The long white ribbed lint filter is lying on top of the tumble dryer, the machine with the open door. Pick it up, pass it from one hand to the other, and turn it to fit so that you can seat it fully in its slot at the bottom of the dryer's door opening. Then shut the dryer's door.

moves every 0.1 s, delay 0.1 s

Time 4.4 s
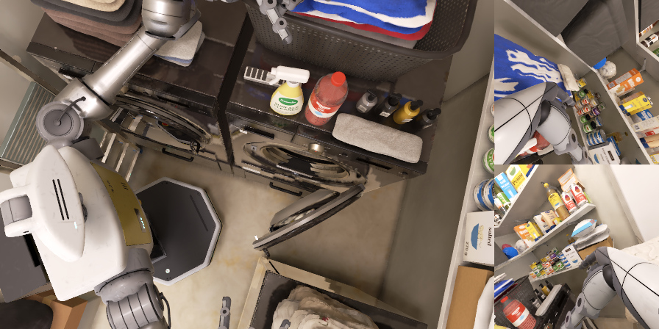C579 R503678212535534587594486468073t509490633i517612634m507547580r489543572e471731121 L523629340575518437441475423072t509510633i517389635m507453580r489456571e452695384

hold
hold
R497499500
hold
hold
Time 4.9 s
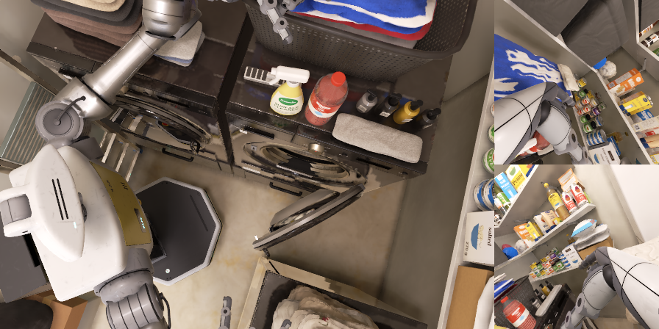C579 R503678212535534587594486468073t509490633i517612634m507547580r489543572e471731122 L523629340575518437441475423072t509510633i517389635m507453580r489456571e452695384

hold
hold
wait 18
Rt501504501i500492502 L501501493502500499500t501496501i500502501
Rt501507501i499489502 L505503485505500498500t501493501i499506501
Rt502510501i500488501 L511507474509500497500t502490500i500509500
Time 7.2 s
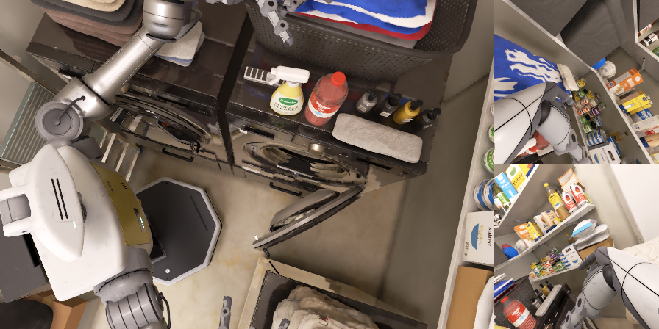C579 R503678212535534587594486468068t509493634i517607635m507547580r489543572e471731122 L524629339575518437441477423069t509507634i517391635m507453580r489456571e452695384

Rt502510500i500489500 L515510465513501496500t502490500i500509500
Rt501509500i500490500 L518512458515502495500t502490500i500509500
Rt502509500i500490500 L520513454516502494500t502490500i500509500
Rt502509500i500490500 L521513452517502494500t502490500i500510500
Rt502509500i500490500 L520513452518502494500t500496500i500503500e514495481
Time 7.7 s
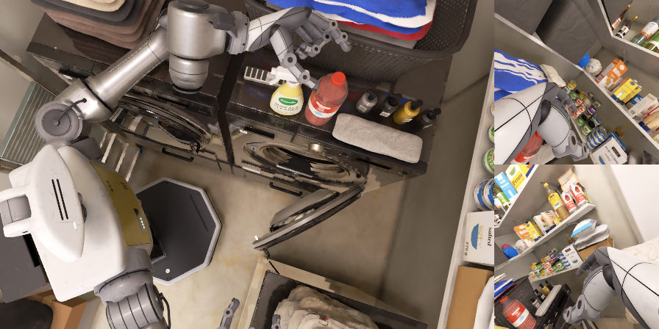C579 R503678212535534587594486468043t512508634i516589636m507547580r489543572e471731121 L534636319576528441439501421044t512491634i516407636m507453580r489456571e459695377

Rt502509500i500490500 L520514453518503494500t501486499i501513499m500500497r500500498
Rt502509500i500489500 L519513455517504494500t500499500i500502500m499500500r501500500
Rt501508500i500494500 L518512458517505494500t500497500i500504500m500500501r500500501
Rt501508500i500494500 L516511462517505494500t499504500i499497500e509496485
Rt502509500i500496500 L512509471517506492500
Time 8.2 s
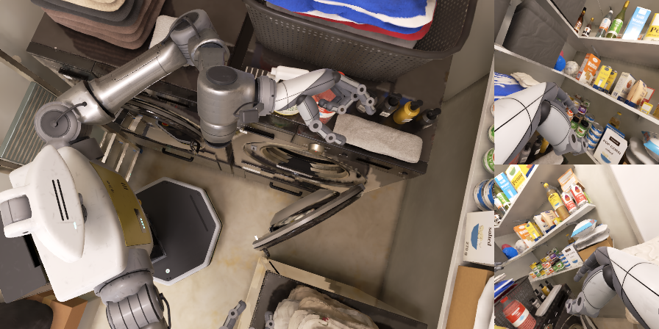C579 R503678212535534587594486468023t514522634i517575636m507547580r489543572e471730121 L545643295576539447435532431033t513483634i517415636m507453580r489456571e466692366

Rt500502500i500494499 L507505481517507491500
Rt501512497i502485496m500500498r500500498 L502502491519510488500
R498497502t500501500i499500500m500500501r500500499 L499499498522513485500
R501492506501497503500t500502500i500501500m500500501 L498499502526516481500
R505486511502494506500t500498501i499507501r500500501 L498499503530518478500e481507528
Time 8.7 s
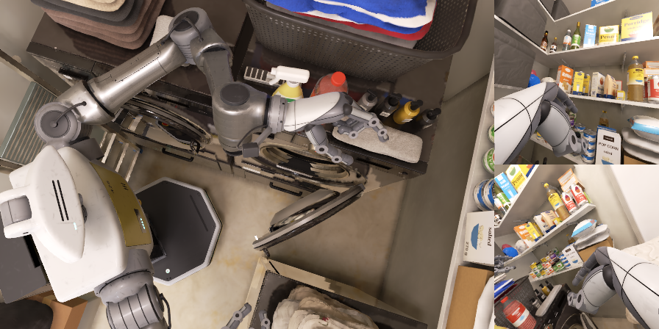C579 R503678212535534587594486468009t515531633i517566635m507547580r489543570e471730121 L549646287576542450436566459036t513485634i516414635m507453580r489456571e466693368

R510482514503492508500 L498500503535520476500
R513479516504491510500i499503501 L498499503538522474500
R517476519505490512500 L497498502540524472500
R520474522506489513500 L497498502541525472500
R521474524507489514500 L497498503541525471500
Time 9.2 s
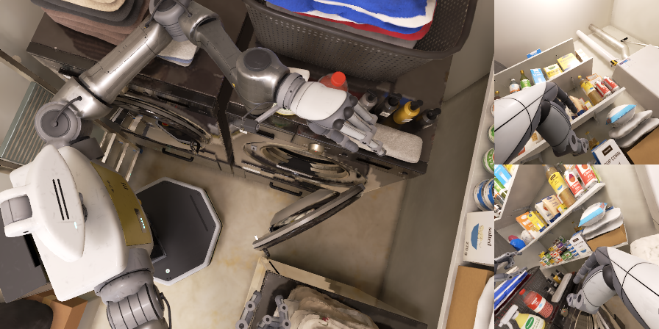C579 R510668221514533593598505483012t515531634i516571636m507547581r489543571e476717121 L549646287576542451472590533036t513485634i516414635m507453580r489456571e455689380

R522475524508489514500 L497497504541525471500e485441490
R522477524509489513500 L497497504542525472500e495446477
R523479523510489513500 L497497503542524473500
R522480521512490512500 L497497502542524473500
R522481520513490512500 L497497501543523472500
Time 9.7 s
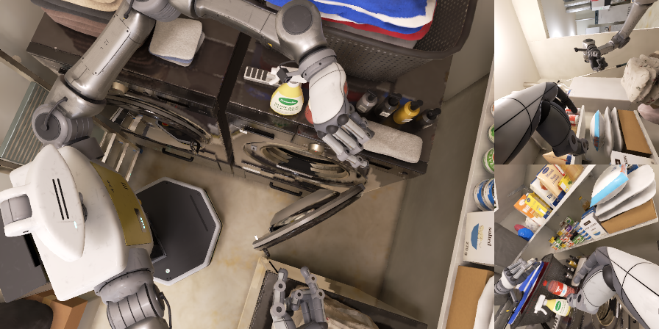C579 R521656234488520597595531506012t515531634i516571636m507547581r489543571e481700124 L549646288576540449535540585036t513485634i516414635m507453580r489456571e449663375

R520484519514491511500 L497498501543523472500
R519486518514492511500 L497497501543523473500
R519489516515494511500e503486505 L497497501542523473500
R519492514516495512500e502488504 L496497500541522473500
R518494512517497512500 L496497500538520475500
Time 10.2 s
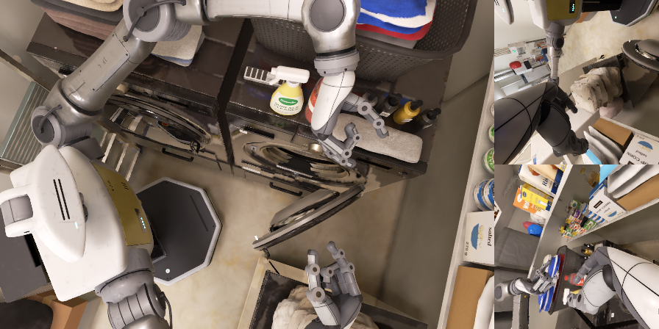C579 R532648243472493596584546528012t515531634i516571636m507547581r489543571e484690128 L549646288575540448566453559036t513485634i516414635m507453580r489456571e455648353

R516495512517498512500 L496497501535518477500
R515498511516500512500 L497498501531515480500
R514500511515501513500 L497498502526513483500
R513501512515503513500 L493500503520510489500
R512503513514504514500 L489502505516508493500e489488496
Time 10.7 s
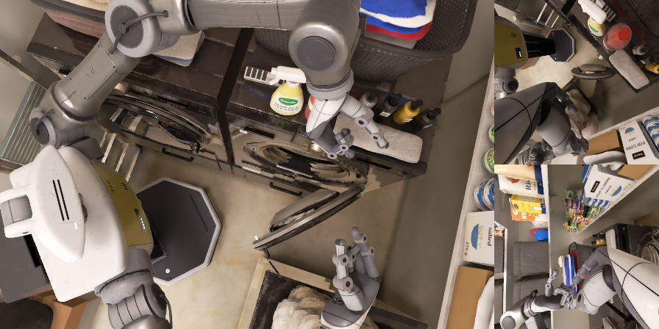C579 R542645248475462589573553543012t515531634i516571636m507547581r489543571e486688129 L549646288575541449550413503036t513485634i516414635m507453580r489456571e452638341

R511505514512505515500 L485506508514507495500e486488502
R509506515511506516500 L481508509513507496500
R507505515510507516500 L476512513514508497500
R506505515509508516500 L472516516515508498500
R504506514508508517500 L467521519517508499500
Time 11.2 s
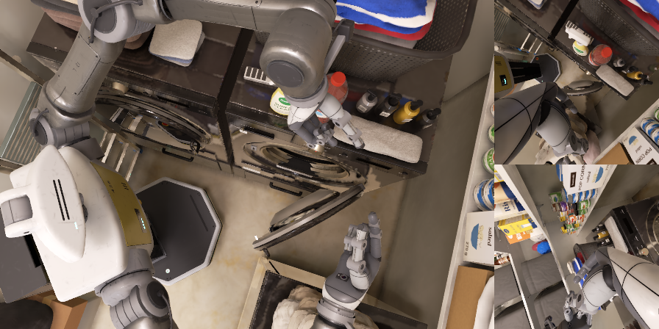C579 R550647254497441581562562548012t515531634i516571636m507547581r489543571e491690132 L540651293572548450541412475036t513485634i516414635m507453580r489456571e443631345

R503507514507507517500 L463525521518508499500
R503509513506507518500 L462527523518508500500
R503511513505507518500 L463528524518508500500
R503513512504507518500 L464530525518508500500e474493514
R503514512502506518500 L466531526518507499500
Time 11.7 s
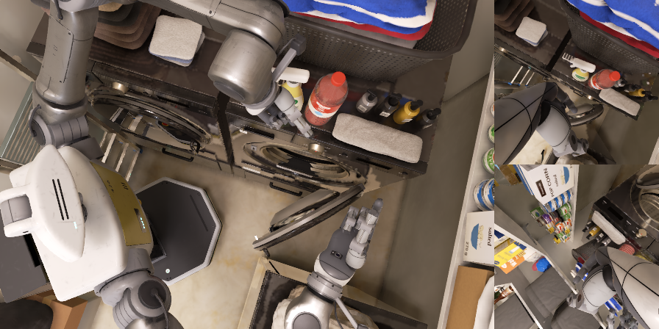C579 R554652261527436572547574549012t515531634i516571636m507547581r489543571e495688136 L522666304567561457533424443036t513485634i516414635m507453580r489456571e428626356

R503514512501506519500e513496511 L467531528518507500500
R502514513499505519500e515497513 L468532529518508500500
R501515515497504520500 L470532531518508500500
R500514515495503519500 L472532532518508500500
R497514516494502519500 L474532533518508500500
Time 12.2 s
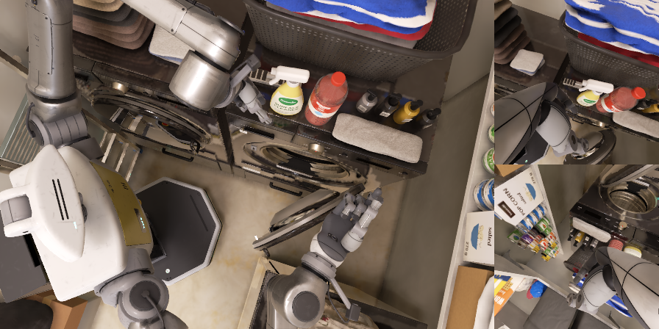C579 R558660267552450569524586545012t515531634i516571636m507547581r489543571e501685141 L507683319563571469521446419036t513485634i516414635m507453580r489456571e414625364

R495514515493502519500 L476532534517508501500e485503511
R493513514492501519500 L479532537517508501500e487504511
R491512513492501518500 L482531538517509501500e489507513
R489512513491500518500 L485531540517510502500e492509514
R488512513491500518500 L488531541517510503500
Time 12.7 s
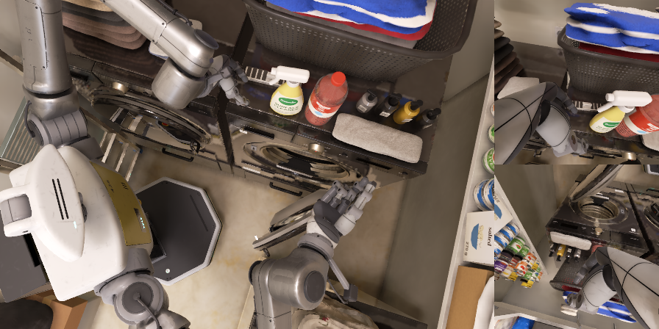C579 R556669274566478572496594533012t515531634i516571636m507547581r489543571e508680149 L496700338559579482506473404036t513485634i516414635m507453580r489456571e405627371

R487511511490499518500 L492532542516509504500
R486511510490499517500 L496532541515509504500
R486510509490499516500 L501530537514509504500
R486509508491499515500 L504528531512508504500e510510507
R486507506492498514500 L506526524509505503500
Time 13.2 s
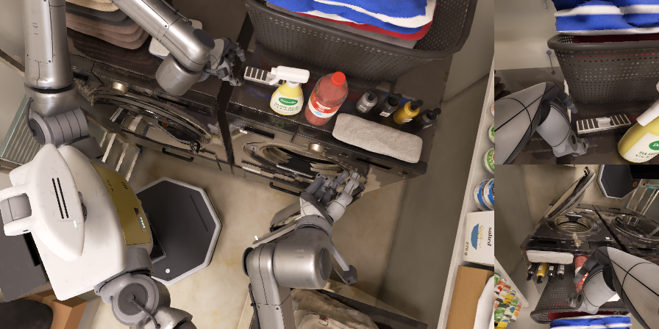C579 R550676280566510574467593517012t515531634i516571636m507547581r489543571e514676158 L494717359551586494490499401036t513485634i516414635m507453580r489456571e403633379

R488506504493498512500 L508523517506504502500
R490505503494498509500 L509520509504502501500
R492504503495499507500 L508517504503501501500
R495501502 L505511501
R497500501499500502500
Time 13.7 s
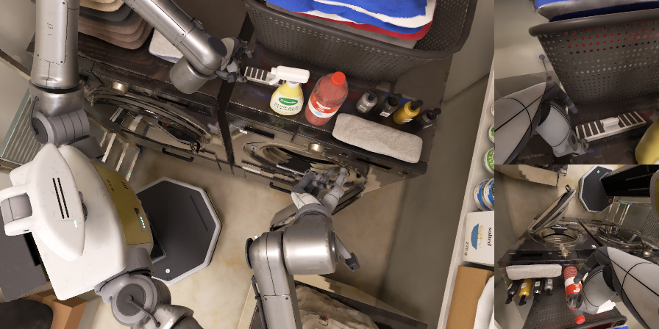C579 R545680282561529574451587506012t515531634i516571636m507547581r489543571e517673165 L498728366547588498484507402036t513485634i516414635m507453580r489456571e411637381

R497499500
hold
hold
hold
R499499500 L499499500
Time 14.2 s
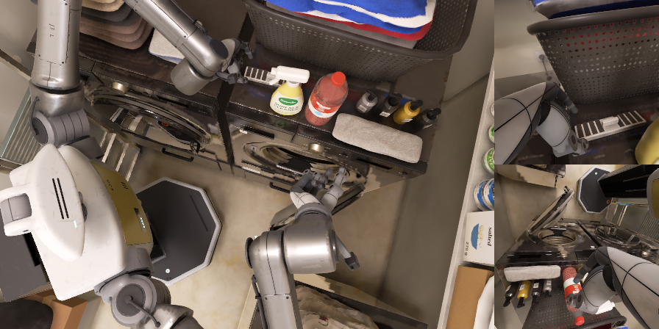C579 R544680282560530574450587505012t515531634i516571636m507547581r489543571e517673166 L498728365548588499484507401036t513485634i516414635m507453580r489456571e412638380

R498498500 L498498500
hold
hold
hold
hold
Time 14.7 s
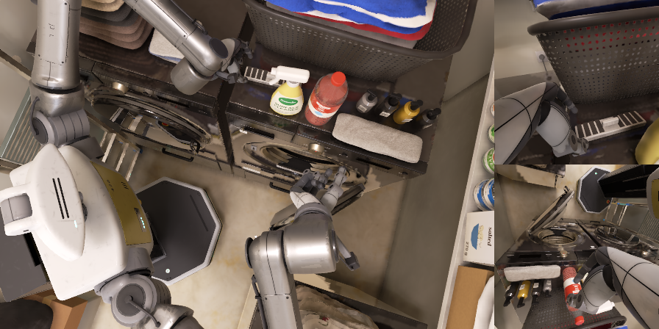C579 R544680282560530574450587505012t515531634i516571636m507547581r489543571e517673166 L498728365547588499484507401036t513485634i516414635m507453580r489456571e412638380

L501505500
L503510500499501500500
L504513500
L504513500499501500500
L504513500499501500500e513505499
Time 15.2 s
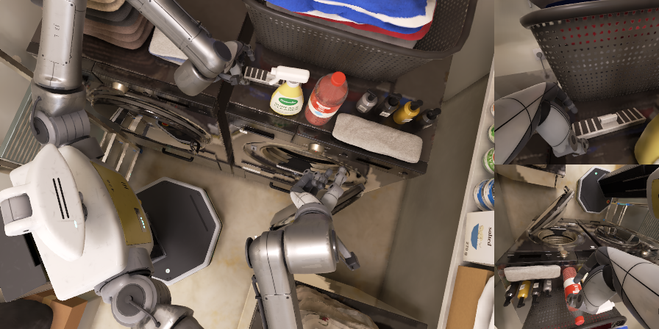C579 R544680282560530574450587505012t515531634i516571636m507547581r489543571e517673166 L500732365547588497483506402036t513485634i516414635m507453580r489456571e414639381

L505512500
L504510499
L503508498
L501505499
hold
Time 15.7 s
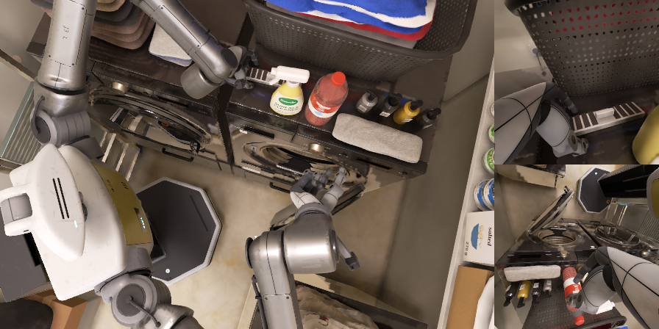C579 R544680282560530574450587505012t515531634i516571636m507547581r489543571e517673166 L503738365547588496482505402035t513485634i516414635m507453580r489456571e420642381

hold
hold
Lt500498501i500502500
Lt501495500i500505500
Li500505500
Lt500496500i500505500
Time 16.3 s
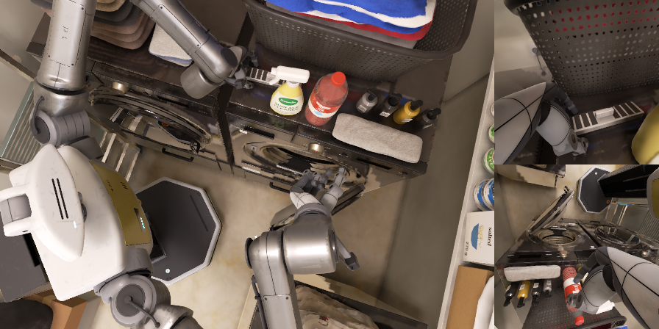C579 R544680281560530574450587505012t515531634i516571636m507547581r489543571e517673166 L503738365547588496482504402032t513484634i516417635m507453580r489456571e420642381

Li500505500
Lt500497500i500505500
L499501501t500496500i500505500
Lt501496500i500505500
Lt501495500i500505500
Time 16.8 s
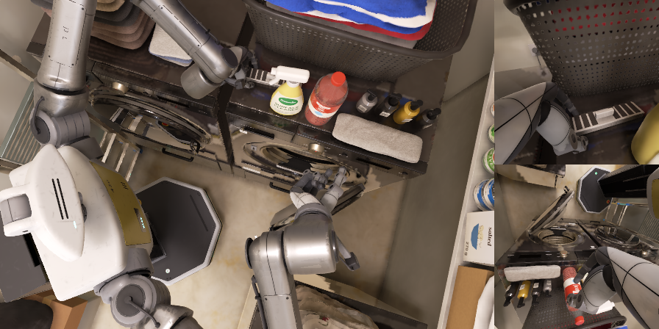C579 R544680282560530574450587505012t515531634i516571636m507547581r489543571e517673166 L503738365547588496482505402026t513481634i516424635m507453580r489456571e420642381

Li500505500
Lt501495500i500505500
Lt501495500i500506500
Li500506498
Lt501482496i502517494m500500497r500500497
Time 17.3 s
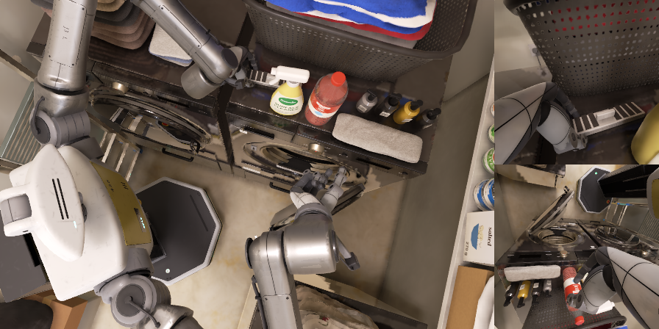C579 R544680282560530574450587505012t515531634i516571636m507547581r489543571e517673166 L503738365547588496482505402021t514478634i516429636m507453580r489456571e420642381

Lt503470492i505527489
Lt503466489i505529487m500500496r500500497
Lt503466489i505530487m500500497r500500497
Lt503467489i503531487m500500497r500500497
Lt503467490m500500497r500500497
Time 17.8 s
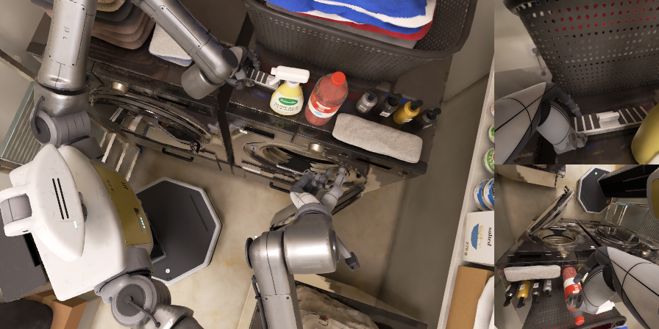C579 R544680282560530574450587505012t515531634i516571636m507547581r489543571e517673166 L503738365547588496482505402018t514476634i522431635m507453575r489456567e420642381

Lt504468490m500500497r500499497
Lt504468490m500500497r500499497
R498500501499500500500 L499499501t504467490m500500497r500499497
R494501501497500503500 L499490500500500499500t504467490m500500497r500499497
R490503503495500507500 L499479500t503470491i505528489m500499497
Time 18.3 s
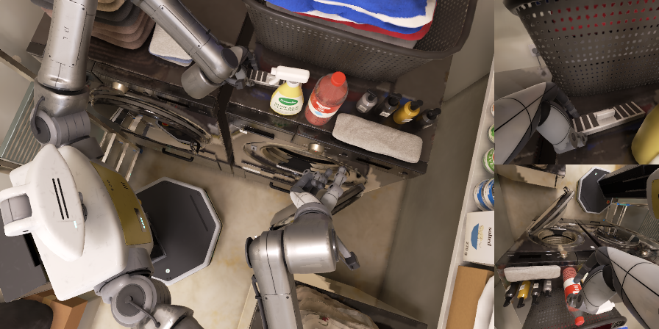C579 R544680282560531574450586505012t515531634i516571636m507547581r489543571e517673166 L503738365547588496482505402018t514476634i516431635m507453570r489455562e420642381

R487504503494500509500 L492470502502499502500t502479495i503521493r500499498
R486504503494500509500 L482467504504499505500t501485497i502515496m500499498r500499499
R485503503493499510500 L471468506506499508500t502483496i503517495e472483495
R485504503493499510500 L463471507507500510500t502479495i503520493
R485504504493499511500 L457477505506503512500t502476494i504523492e464495506
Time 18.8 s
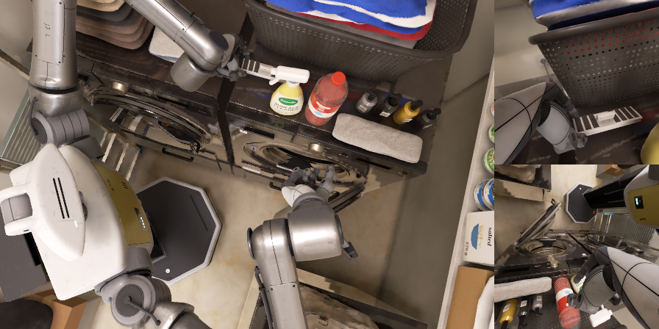C579 R538683283553548570437577495012t515531634i516571636m507547581r489543571e520671172 L495723367541591502483510402019t514477634i516430636m507451567r489453560e409636380

R485504504493499511500 L455482500504506514500t503473493i505526490m500500501e462506515
R485504505492499511500 L458487493502510514500t503470491i505529488e465507513
R485505505492499511500 L465491485500514513500t504467489i505532486
R486504504493499511500 L476494475499517510500t504467490
R487504502493498511500 L489498467497518507500t504468490
